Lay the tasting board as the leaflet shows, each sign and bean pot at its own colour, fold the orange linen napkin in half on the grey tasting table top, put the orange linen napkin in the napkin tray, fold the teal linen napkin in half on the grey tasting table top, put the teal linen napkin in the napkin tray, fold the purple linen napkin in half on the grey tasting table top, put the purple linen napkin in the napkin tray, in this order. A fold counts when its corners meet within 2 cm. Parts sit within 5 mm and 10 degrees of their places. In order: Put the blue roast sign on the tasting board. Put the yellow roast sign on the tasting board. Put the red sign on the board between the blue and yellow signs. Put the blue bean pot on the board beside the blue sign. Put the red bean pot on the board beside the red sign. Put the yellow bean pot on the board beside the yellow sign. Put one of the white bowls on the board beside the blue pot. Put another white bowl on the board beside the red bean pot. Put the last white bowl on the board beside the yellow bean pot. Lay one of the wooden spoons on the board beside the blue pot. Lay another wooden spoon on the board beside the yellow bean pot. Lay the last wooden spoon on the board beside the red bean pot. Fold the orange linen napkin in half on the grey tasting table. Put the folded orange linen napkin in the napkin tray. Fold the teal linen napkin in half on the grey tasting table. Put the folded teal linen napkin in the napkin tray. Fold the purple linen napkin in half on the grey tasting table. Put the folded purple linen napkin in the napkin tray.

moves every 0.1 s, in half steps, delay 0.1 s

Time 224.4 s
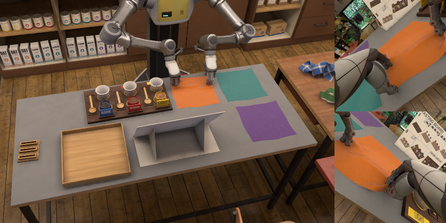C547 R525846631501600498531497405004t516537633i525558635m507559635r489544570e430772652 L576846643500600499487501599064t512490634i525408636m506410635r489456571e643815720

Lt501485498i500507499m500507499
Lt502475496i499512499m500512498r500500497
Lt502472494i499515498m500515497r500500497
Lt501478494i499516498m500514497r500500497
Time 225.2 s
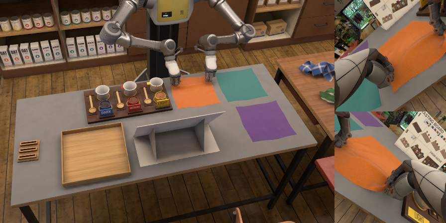C547 R525846631501600498531497405004t516537633i525558635m507559635r489544570e430772652 L575847643499600499487500599001t519452628i524434633m506435631r489456564e643815720

Lt498510505i501498502m500499503r500500506
hold
Lt500498500i500501500m500501500
R500498503 L501498502t501487497i499505499m500506498r500500498
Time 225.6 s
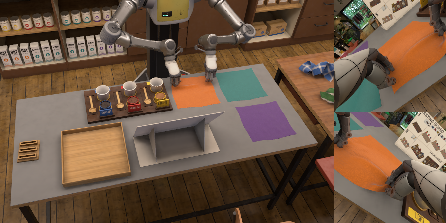C547 R525846631501600498531497405004t516537633i525558635m507559635r489544570e430772652 L575846643499600499487501599018t516466634i525431635m507432635r489456571e643815720

Lt502478493i499509497m500510496r500500497
Lt502478492i499510497m500510496r500500497
Lt501487494i499507498m500507497r500500497
Lt500492497i499506499r500500497
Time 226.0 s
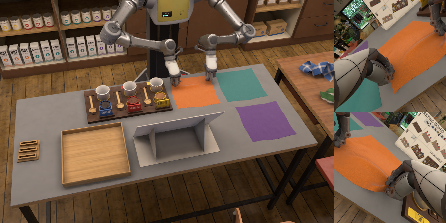C547 R525846631501600498531498405006t516536633i525558635m507558635r489544570e430771652 L576846643499600499487500599000t519448629i525437633m507441632r489456569e643815720

Lt497517506i501497502m500492504r500500499
R500500500t500499501i501509501m500508501r500500501 L499496498t497518505i501495502m500491504r500500505
Rt499495501i501512501m500512501 L501494494m500492503
Rt498491500i500513500m500512500 L501492492
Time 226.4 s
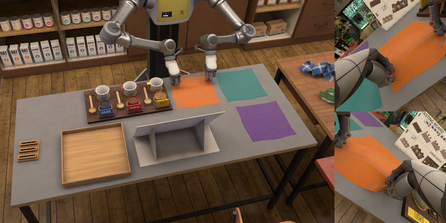C547 R525846631501600498531498405008t516536634i525560635m507560635r489544571e430771652 L576846643499600499487501599008t517460633i525435635m507436635r489457568e643815720

Rt498490501m500507500 L503490490
Rt498490501 L501490492
L500494497
Rt499492500
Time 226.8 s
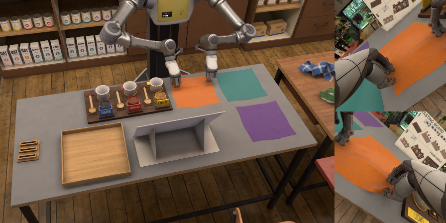C547 R525846630501600498531498405026t515530634i525572635m507572635r489544571e430771652 L576844641499600500487500599017t516466634i526433636m507433635r489456572e643814719

hold
Rt499494501
Rt499496501
Rt499497501 Lt498513500i499505500m500505500
Lt496523501
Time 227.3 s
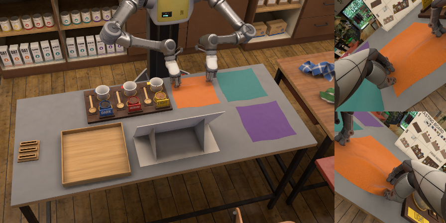C547 R525846631501600498531498405030t515526634i525573635m507572635r489544571e430771652 L576844641499600499487500599017t516466634i526433636m507433635r489456572e643813719

Rt500498501 Lt496524502
Lt497519501m500501500
Lt498515499
Lt498515498
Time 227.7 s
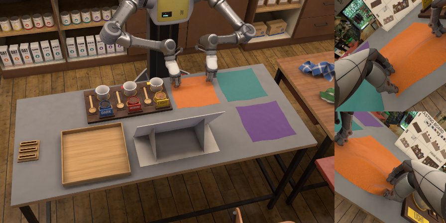C547 R525846631501600498531498405029t515527634i525573635m507572635r489544571e430771652 L576844641499600499487501599039t511492636i525438636m507437635r489456572e643814719

Rt500498500 Lt498513498
Lt498512497
Rt500499500 Lt499509497
hold
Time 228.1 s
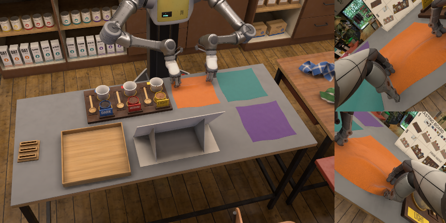C547 R525846631501600498531498405029t515527634i525573635m507572635r489544571e430771652 L576844641499600499487500599054t509508634i525438636m507437635r489456572e643814719

hold
Rt500500501 Lt502489502i500494500m500494499
Li499494500
Lt502488502i499494500m500494499
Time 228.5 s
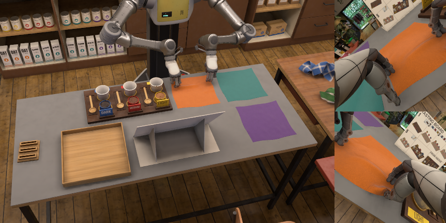C547 R525846631501600498531498405029t515527634i525573635m507572635r489544571e430771652 L576844641499600499487501599060t509512632i525436636m507436635r489456572e643814719

Lt501491501i500495500m500493501
Li501495500m500492501
Li501494500m500492501
Rt500500499 Li500494500m500494500
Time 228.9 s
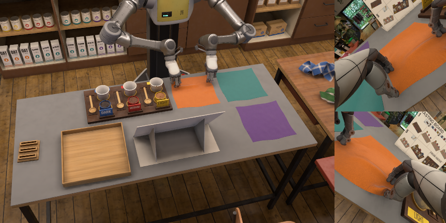C547 R525846631501600498531498405028t515528635i525573635m507572635r489544571e430771652 L576844641499600499487501599054t511498634i524428636m507426635r489456572e643814719

Li500493500m500496500
hold
Rt500501500
hold
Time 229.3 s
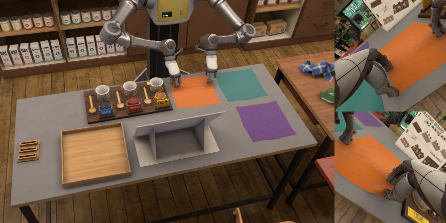C547 R525846631501600498531498405029t515528634i525573635m507572635r489544571e430771652 L576844641499600499487500599060t511497634i524421636m507420635r489456572e643814719

hold
L498500507
Rt500501500 L496500511
L494500512
Rt500502500 L492500513499500498500
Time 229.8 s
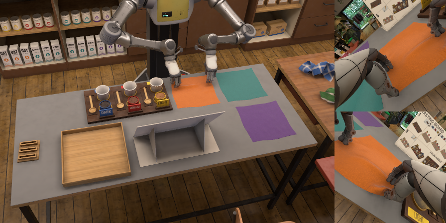C547 R525846631501600498531498405028t515528634i525573635m507572635r489544571e430771652 L576844642499600499487501599061t511497634i525420636m507420635r489456572e643814719

L494504512
L496506508
L498506504
L500506503
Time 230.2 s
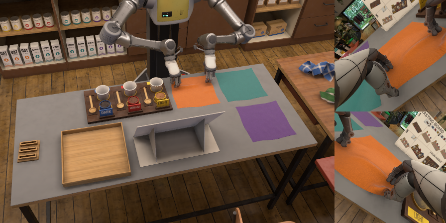C547 R525846631501600498531498405028t515528634i525573635m507572635r489544571e430771652 L574845644500600499487501599061t511497634i525420636m507420635r489456572e643815720

L501506502
L501504502
L501504502
Rt500502500
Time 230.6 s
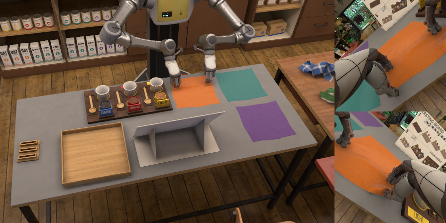C547 R525846631501600498531498405028t515528634i525573635m507572635r489544571e430771652 L574846644500600499487501599061t511497634i525420636m507420635r489456572e643816720

hold
Lt500500499
Lt502491499
Lt504478500
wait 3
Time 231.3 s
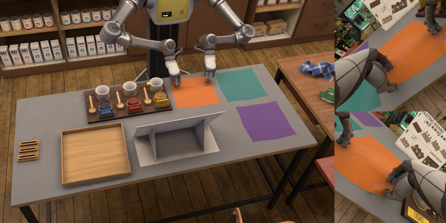C547 R525846631501600498531498405028t515528634i525573635m507572635r489544571e430771652 L574846644500600498487502599044t514480634i525420635m507420635r489456572e643816720

Lt501492500
Lt502488499
L500504500500498500500t503485499
Rt500502499 Lt503484498
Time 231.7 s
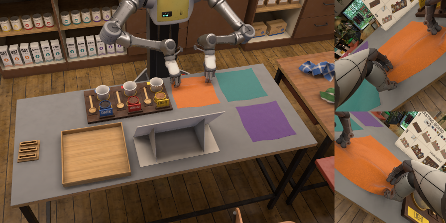C547 R525846631501600498531498405028t515529634i525573635m507572635r489544571e430771652 L575846644500600499487501599041t514476635i525419636m507419635r489456572e643816720

Lt503485497
Lt502492498
Lt499504500
Lt498511501
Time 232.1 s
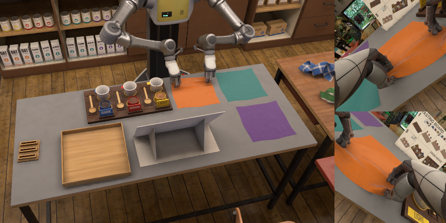C547 R525846631501600498531498405028t515528634i525573635m507572635r489544571e430771652 L574846644500600499486501599025t517463632i524421635m507421635r489456572e642816720

Lt498510501
hold
Lt499503501
hold
Rt501503500i500497500m500496500 Lt500498500i501503500m500503500
R500502500t501504500i500496500m500495500 L502502499t501497500i501505500m500505500
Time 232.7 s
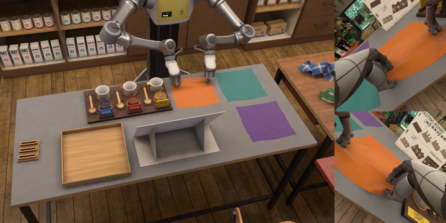C547 R525846631501600498531498405028t515528634i525573635m507572635r489544571e430771652 L574846644500600498486502599036t515473634i524421635m507421635r489456572e642816720

Ri500496500m500495500 L502502496
R500504500t501505500i500496500m500495500 L501502494i500505500m500505500
R500504500t501505500i500496500m500495500 L502502496t501495500i500505500m500505500
Rt500501500i500496500m500495500 Li500505500m500505500
